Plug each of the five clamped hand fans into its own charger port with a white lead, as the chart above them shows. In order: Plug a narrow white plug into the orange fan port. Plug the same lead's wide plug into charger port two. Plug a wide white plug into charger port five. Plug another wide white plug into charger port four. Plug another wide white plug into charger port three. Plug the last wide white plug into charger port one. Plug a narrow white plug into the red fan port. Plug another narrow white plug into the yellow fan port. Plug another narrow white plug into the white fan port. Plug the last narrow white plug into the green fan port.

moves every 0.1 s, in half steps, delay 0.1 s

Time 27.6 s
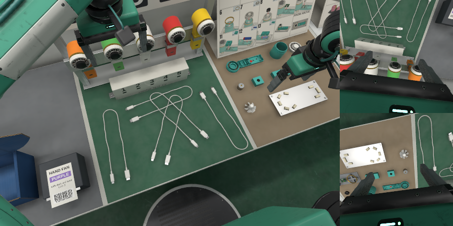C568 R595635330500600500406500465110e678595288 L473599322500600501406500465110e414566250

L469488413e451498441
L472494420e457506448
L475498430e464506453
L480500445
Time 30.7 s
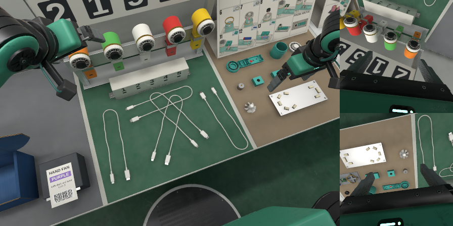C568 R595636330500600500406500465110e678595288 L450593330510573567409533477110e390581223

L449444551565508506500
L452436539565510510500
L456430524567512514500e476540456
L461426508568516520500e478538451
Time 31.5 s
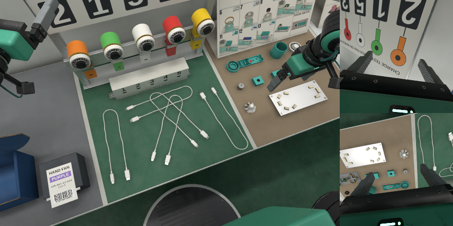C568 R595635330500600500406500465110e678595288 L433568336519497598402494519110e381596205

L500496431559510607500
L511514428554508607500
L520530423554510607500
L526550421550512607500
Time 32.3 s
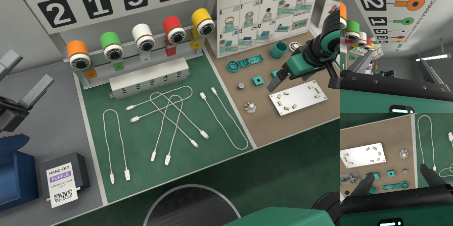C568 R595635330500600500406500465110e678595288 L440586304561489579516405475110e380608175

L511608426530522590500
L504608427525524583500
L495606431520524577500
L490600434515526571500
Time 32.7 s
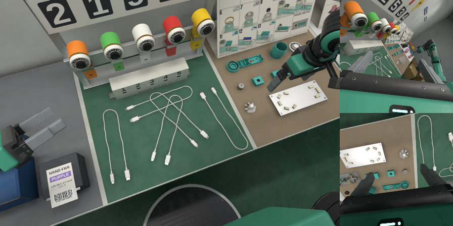C568 R595635330500600500406500465110e678595288 L441613286570523567567447448110e384612159

L485592438511526564500
L481582443508524556500
L480572445504522549500
L479560452502520541500
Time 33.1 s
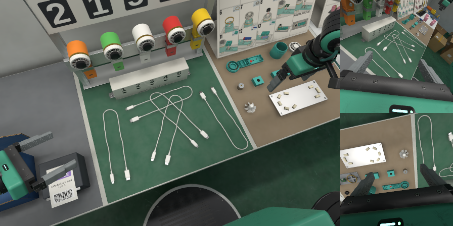C568 R595635330500600500406500465110e678595288 L437632273566549557572483432110e387613150

L482550458501518535500
L483540466501514529500
L488528475499510521500
L492518484499508512500
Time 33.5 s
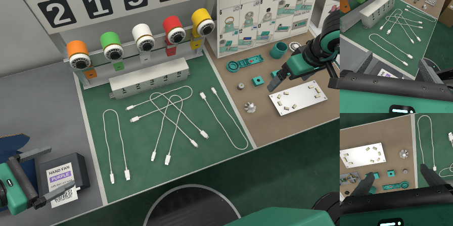C568 R595635330500600500406500465110e678595288 L434641267560562551566498425110e389613147

L496508491499504507500
hold
hold
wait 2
L504498500
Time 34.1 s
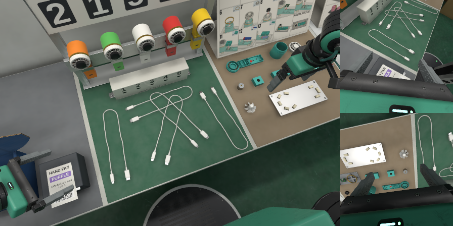C568 R595635330500600500406500465110e678595288 L433643265558565549565500424110e389613146

hold
hold
hold
R476502496504508500460
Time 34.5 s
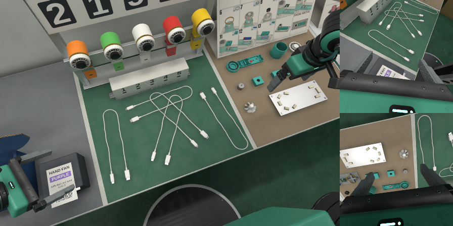C568 R595635330500600500406500465110e678595288 L433643265558565549565500424110e389613146

R452508497508518503460
R434512497511526504460
R428512498515530504460
R423512497514532502460
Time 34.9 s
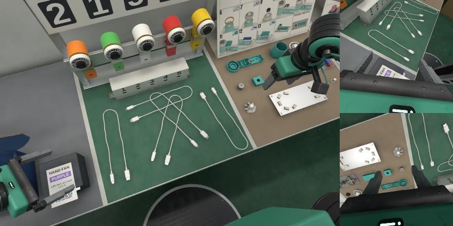C568 R586637330499600506403500477070e673591293 L433643265558565549565500424110e389613146

R421512498514536502460e436456551
R420512497512536501460e425450552
R420512497509536500478e416452552 Le499506503
R420512499507536501500e407460552 L502498499
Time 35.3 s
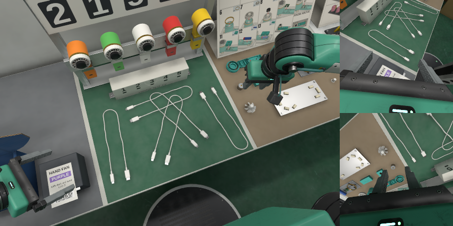C568 R568640329501599516400501504030e659582305 L433643265558565549565500424110e389612146

R417512498504536500500e404466549
R419512497501538502500e399472545
R420512499496538502500e403480538
R422512500493536504500e409490533
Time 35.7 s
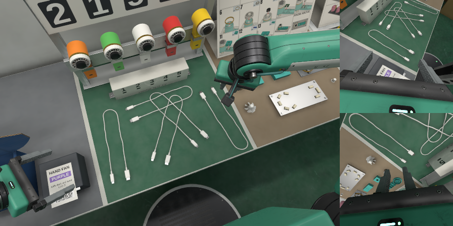C568 R549643329506598518405501532029e638574315 L433643265558565549565500424110e389613146

R423512497492534506500e420498528
R426510498489534510500e432504524
R428508499486532511500
R434508501485530514500
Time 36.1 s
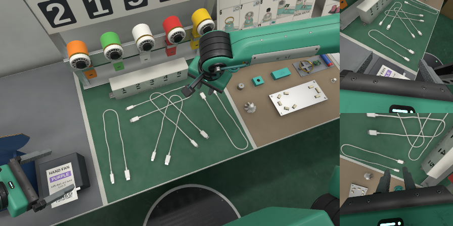C568 R531646329506599509417500556029e619572322 L433643265558565549565500424110e389613146

R436508502486530516500
R440508500484528517500
R439506499483528520500
R445506500484528521500e485522510
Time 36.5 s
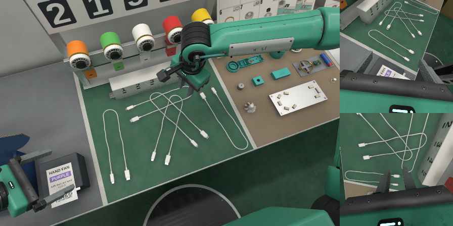C568 R515649329495600494434501575029e609579326 L433643265558565549565500424110e389613146

R446506499485526523500
R447506501485524525500
R449506500486524527500
R452504501489524528500
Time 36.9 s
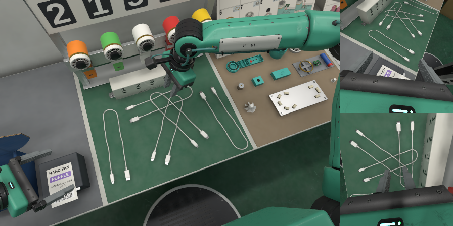C568 R503650330478597486448501586029e608583328 L433643265558565549565500424110e389613146

R453504499489524528500
R454506498489522528500
R455506500490522529500
R456510501491522531500
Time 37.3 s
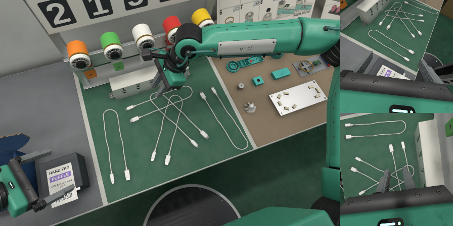C568 R491652330453587483467500594029e609591330 L433643265558565549565500424110e389613146

R458516500493522530500
R460524500495522531500e504528505
R464536500495522531500e500528504
R472554498496518524500
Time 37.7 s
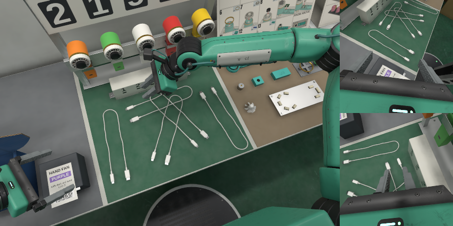C568 R482655330435575488481500598029e610596331 L433643265558565549565500424110e389613146

R481568498497512517500
R492562497501506511500
R502548499
R504526498
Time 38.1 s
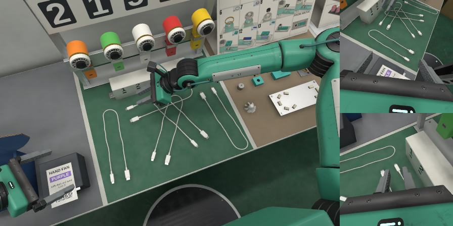C568 R477669330424565493491500600029e608603332 L433643265558565549565500424110e389613146

R504508498500500500500
hold
hold
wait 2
R502496499
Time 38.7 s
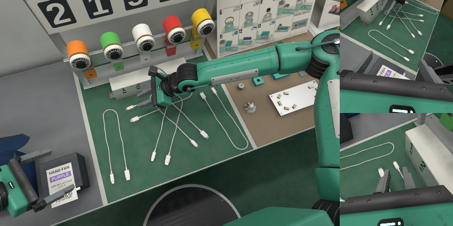C568 R477672330424565493491500600029e607605332 L433643265558565549565500424110e389613146

R504496498
hold
hold
hold
R485506496
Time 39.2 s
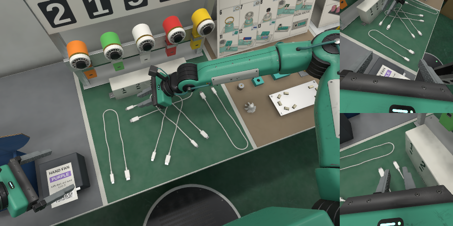C568 R477672330424565493491500600029e607605332 L433643265558565549565500424110e389613146

R468516493
R463522493498500501500
R469522495
R479522497501500502500
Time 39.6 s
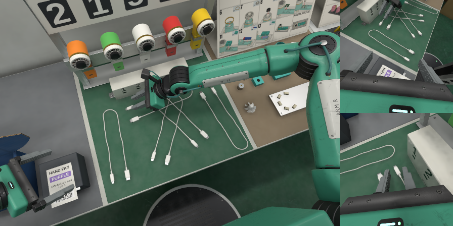C568 R471676330424564492491501600029e601607333 L433643265558565549565500424110e389613146

R487524495e476512501
R492522497e480514501
R495518498e485516501
R499514498e491514500
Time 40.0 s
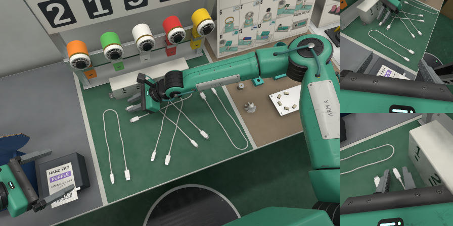C568 R467682329424564493490500600029e596611333 L433643265558564549565500424110e389613146

R501510497e496510500
R502504499e496508500
Re500504500
hold
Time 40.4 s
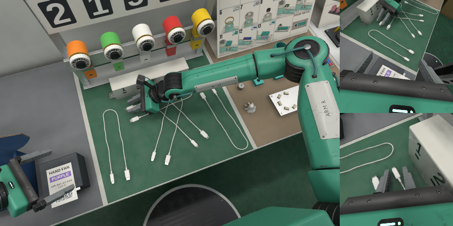C568 R467683329424564493491500600029e595612333 L433643265558565549565500424110e389613146

R503498496500500500471
hold
hold
hold
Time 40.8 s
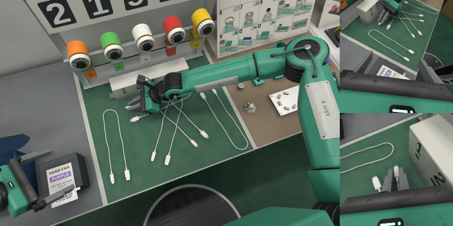C568 R467683329424564493491500600011e595612333 L433643265558565549565500424110e389613146

R502494499
R502478499500502500500
R504462498500506500500
R504454498500516500500e496446497
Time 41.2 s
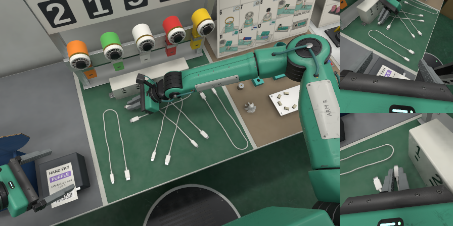C568 R467679329424564494493500600011e595608333 L433643265558565549565500424110e389613146

R502452499500524500500e494456496
R502452499500528500500e511492499
R500450500500534500500e514522502
R501448502500538500500e505524502
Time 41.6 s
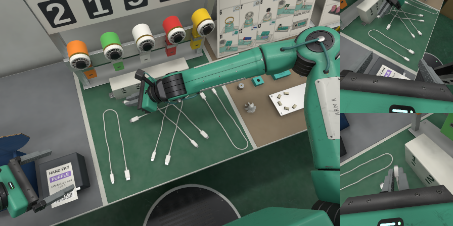C568 R467669329424564510514500599011e597604333 L433643265558565549565500424110e389613146

R499444503501538502500
R496446502501538502500
R491448500500536500500
R484454499502536499500e447484497
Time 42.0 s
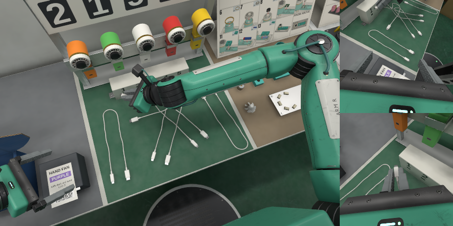C568 R466659330429564529538501592011e596606333 L433643265558565549565500424110e389613146

R474458497502536499500e437480495
R467466496500538500500e422488491
R460478495500538500500e413490487
R455486495502536499500
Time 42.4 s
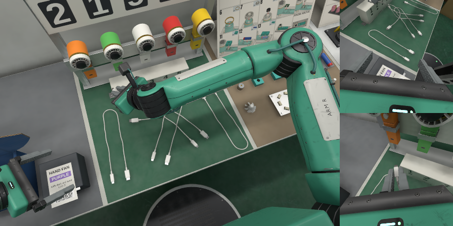C568 R458650329442564550565501576011e578602331 L433643265558565549565500424110e389613146

R454494496502536499500
R454496502500536500500
R456502506500536500500
R461504512503534501500
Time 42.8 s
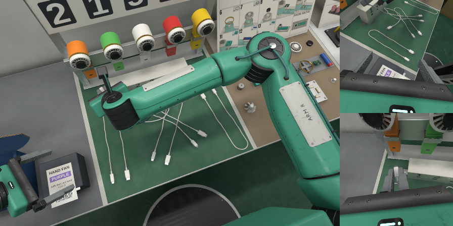C568 R447650330458565564584500555011e558603325 L433643265558565549565500424110e389613146

R467506518503530501500
R477508527500526500500
R484510532500520500500
R486510531501512502500
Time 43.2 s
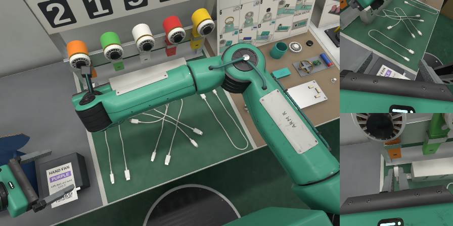C568 R442652334471564571592500538011e548605320 L433643265558565549565500424110e389613146

R491508527501506502500
R496504515
R500500504
hold
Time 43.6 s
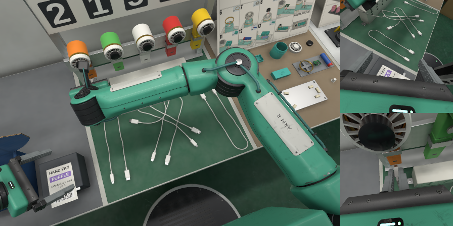C568 R439654339474564572594500534011e545607319 L433643265558565549565500424110e389613146

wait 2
R500498504500498500500
R498498510
R498498510500498500500
R499498507
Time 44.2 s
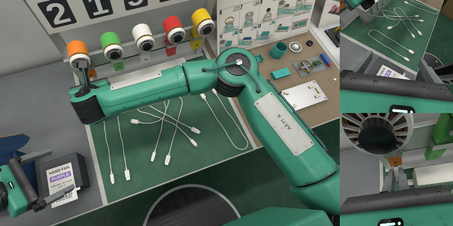C568 R439654341473564572594500535011e545607319 L433643265558565549565500424110e389613146

R500498509
R498498510
R496498515
R494498521
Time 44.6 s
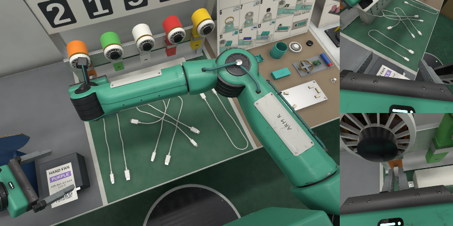C568 R438654342473564571593500536011e545608318 L433642265558565549565500424110e389613146

R495498522
R497498517
R502498504
R505498496
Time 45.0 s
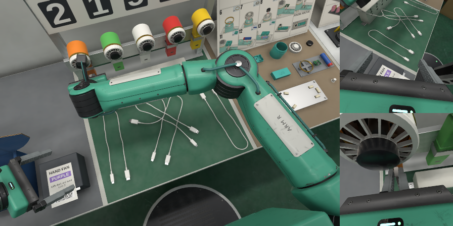C568 R438654343473565571593500536011e545608318 L433643265558565549565500424110e389613146

hold
R505498496
hold
hold
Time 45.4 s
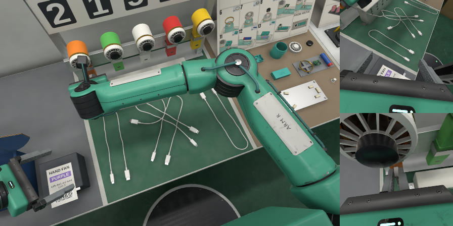C568 R438654343472564572593500536011e545608319 L433643266558565549565500424110e389613146

R505498496500500500512
hold
hold
hold
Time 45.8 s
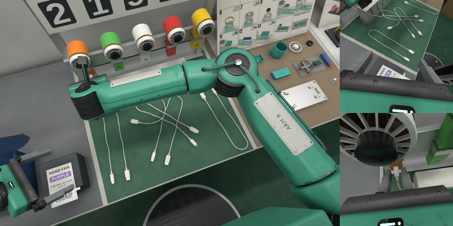C568 R438654343472564572593500536023e545608319 L433643265558565549565500424110e389614146

R503496496500500500504e496494497
R511486477497496499500
R522478454495490498500
R534482448491480495500
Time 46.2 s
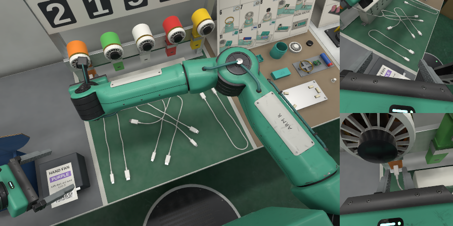C568 R439653341472564571593500537027e546606319 L433643265558564549565500424110e389613146

R545490451486472494500
R552500457485468492500
R559508460487464491500
R562514463489462492500
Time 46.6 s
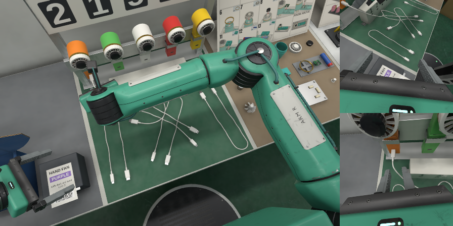C568 R449651329461572557582500557027e562604326 L433643265558564549565500424110e389613146

R564516467493464495500
R567518468496462497500e584506521
R567518468497462499500
R567518468499462503500
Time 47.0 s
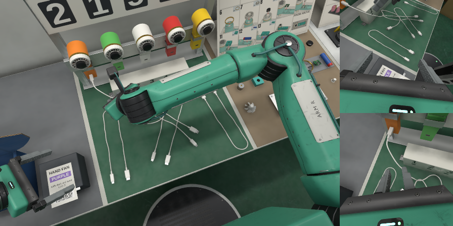C568 R463655322449576541563500578027e581605331 L433643265558564549565500424110e389613146

R566522466504462507500
R563526469505464511500
R557528470503464512500
R546536475504466513500e581534496 Le500500504
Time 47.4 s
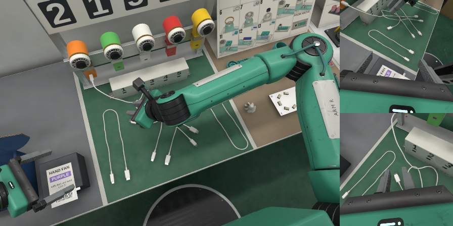C568 R475660316437572529542500591027e596610333 L433643265558564549565500424110e389613146

R535544481504472513500e564534493
R521546488503480510500
R509542496501488506500
R504524498499494503500
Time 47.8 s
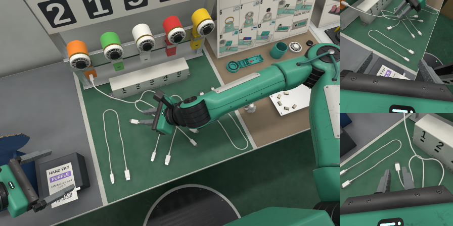C568 R482669312426566516521500598027e610618332 L433643265558565549565500424110e389613146

hold
R502498499
hold
R498500501
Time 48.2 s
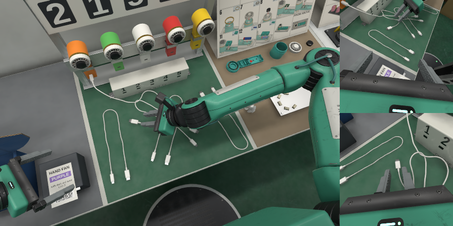C568 R483672312425565514519500598027e612620331 L433643265558565549565500424110e389613146

R482510504501500502500
R464520509
R463528511501502502500
R471528510e469524500
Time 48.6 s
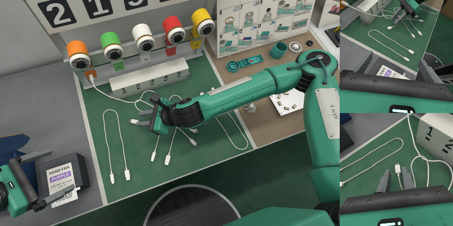C568 R477676314425564514519500598027e608623332 L433643265558565549565500424110e389613146

R484528503e478516500
R492524502
R496520500
R499514498
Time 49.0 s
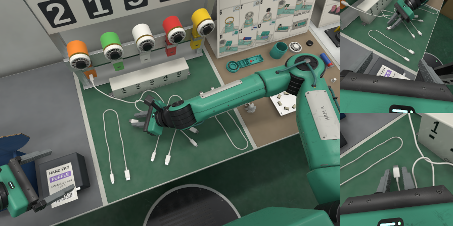C568 R473682315425564515520500598027e603627332 L433643265558565549565500424110e389613146

hold
hold
R502498499500500500473
hold
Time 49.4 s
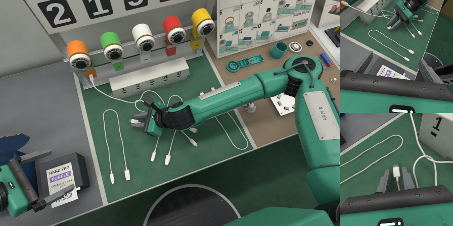C568 R473683315425564515520500598025e602629331 L433643265558565549565500424110e389613146

hold
hold
R502496499
R503482501500506500500
R503470501500510500500
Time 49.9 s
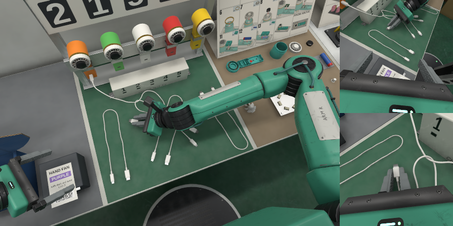C568 R473682315425564516521500598015e602629331 L433643265558565549565500424110e389613146

R502466499500518500500
R503466501501526502500
R505466506502530499500e478504500
R507466510502534499500e474498502
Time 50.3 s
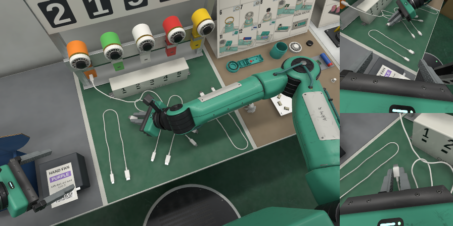C568 R473676315428564527535500594015e601630331 L433643265558565549565500424110e389613146

R508468516501536502500e471498501
R511474522500536500500
R513478527500534500500
R516484532502534499500
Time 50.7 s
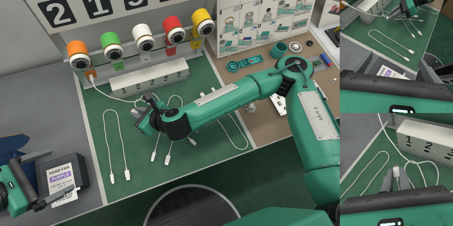C568 R475669320438564545559500581015e595630331 L433643265558565549565500424110e389613146

R516492532502536499500
R516496532500536500500
R516500532500536500500
R514504533502534499500e472502498
